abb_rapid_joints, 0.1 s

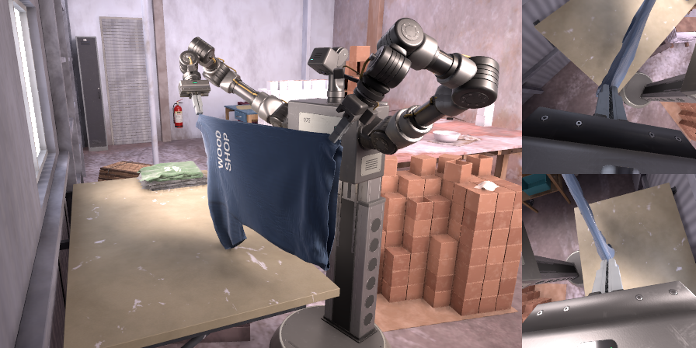R joints 144 56 -109 104 -70 49 -101, 469 -294 1280, 15 56 -82, 97 -26 0, 2. L joints 151 58 -121 95 -78 54 -118, 468 366 1279, 15 -56 -82, -97 -26 0, 3. Torso joints 736. Base. Camera 1244 1032 1467, -60 -75 -27, -78 63 0
T_ROB_R: MoveAbsJ [144.1,56.2,-109.0,103.7,-70.4,48.6,-100.7], vmax, fine, tool0;
T_ROB_R: g_MoveTo 1.8;
T_ROB_L: MoveAbsJ [151.0,58.0,-121.2,94.8,-77.6,53.7,-118.3], vmax, fine, tool0;
T_ROB_L: g_MoveTo 2.9;
Set_torso [736.2];
Set_base [0.0,0.0,0.0];

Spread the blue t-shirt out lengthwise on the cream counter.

T_ROB_R: MoveAbsJ [144.5,56.5,-109.0,104.0,-70.7,48.7,-100.7], vmax, fine, tool0;
T_ROB_R: g_MoveTo 0.0;
T_ROB_L: MoveAbsJ [151.4,58.2,-120.9,95.4,-77.8,53.6,-117.8], vmax, fine, tool0;
T_ROB_L: g_MoveTo 0.0;
Set_base [-3.9,0.0,-0.5];
